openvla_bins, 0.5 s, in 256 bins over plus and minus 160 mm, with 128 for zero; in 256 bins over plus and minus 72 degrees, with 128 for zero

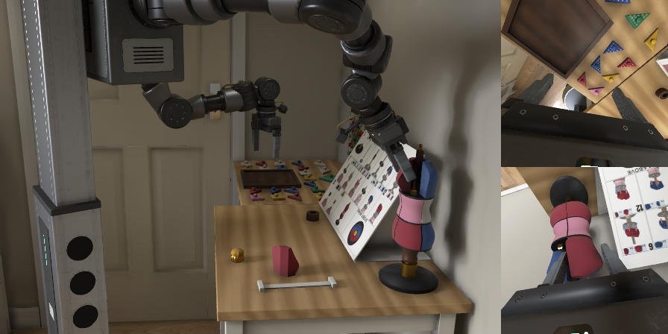R 333 7 1146, 50 83 27, -6 -27 96, 61. L 51 -55 1773, -1 96 26, 53 23 -81, 110. Base. Camera 556, 1 -96 -26

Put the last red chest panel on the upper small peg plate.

114 108 122 127 127 128 188 128 128 128 128 128 128 255 128 128 128
